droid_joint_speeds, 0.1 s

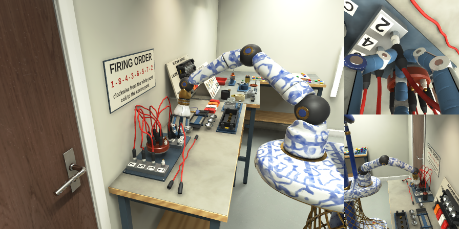R joints 42 55 40 81 -20 52 -107, 607 -107 99, 9 25 -96, -24 94 22, 10, tips 0 -16 146, 11 5 147, -10 5 147. Torso joints 579. Base. Camera 271 894 623, 32 -87 -37, -94 -34 -3

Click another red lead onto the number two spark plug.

[-0.23, -0.23, -0.26, 0.30, -0.25, -0.44, 0.37, 0.77, 0.000, 0.000, 0.000, 0.000, 0.000, 0.000, -0.010, -0.012, 0.000, 0.000, 0.000, 0.000, 0.00]
